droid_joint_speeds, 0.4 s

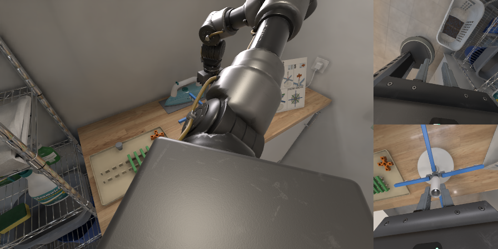R joints 38 119 -71 98 -58 18 -59, 154 -732 1152, -1 1 -100, -67 -74 0, 24. L joints 88 26 -114 128 -71 -16 69, 372 189 1025, 0 0 -100, 87 -50 0, 32. Torso joints 928. Head -74 46. Camera 72 -78 1626, 19 -67 -72, -96 -28 0

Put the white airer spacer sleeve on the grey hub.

[0.03, -0.09, -0.17, -0.01, 0.14, -0.10, 0.03, 0.65, 0.00, 0.00, 0.00, 0.00, 0.00, 0.00, 0.00, 0.71, 0.000, 0.00, 0.00]
